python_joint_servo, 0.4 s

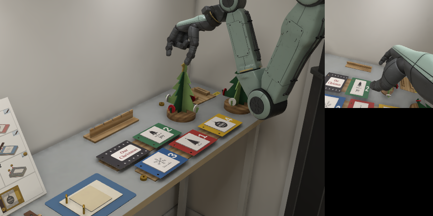R joints 75 9 141 21 -110 18, 294 -382 299, 35 10 -93, 32 -95 2, 47, tips 19 11 149, 19 102 150, 8 52 90, -13 48 80. Torso joints 725. Camera 979 1017 862, -37 -82 -44, -92 39 5
arm.servo_j([1.316, 0.163, 2.468, 0.367, -1.926, 0.307])
arm.gripper.move(0.047)
arm.move_thumb(0.019, 0.011, 0.149)
arm.move_index(0.019, 0.102, 0.150)
arm.move_middle(0.008, 0.052, 0.090)
arm.move_ring(-0.013, 0.048, 0.080)
torso.move(0.725)

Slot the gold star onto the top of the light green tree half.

arm.servo_j([1.305, 0.160, 2.470, 0.363, -1.923, 0.316])
arm.move_ring(-0.014, 0.048, 0.080)
